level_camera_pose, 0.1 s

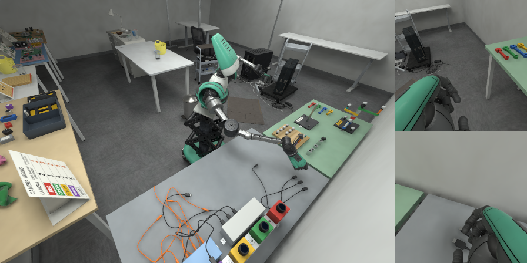R 664 860 641, 31 90 30, 56 8 -82, 17, tips 17 24 106, 17 70 108, 6 44 74, -10 40 66, -22 39 60. L 727 758 1534, 33 88 -35, -74 0 -67, 14, tips 17 -27 107, 17 -68 108, 6 -43 74, -10 -40 66, -21 -39 59. Base. Camera 1748, 2 68 74, 100 -2 0
R666715410531590530556508418017t500500500i500500500m500500500r500500500l500500500 L682689634533588465426500433014t500500500i500500500m500500500r500500500l500500500 B500500500

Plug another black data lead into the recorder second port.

R667714403542588523545502411017t500501500i500500499m500500501 L682689634533588465426500433013
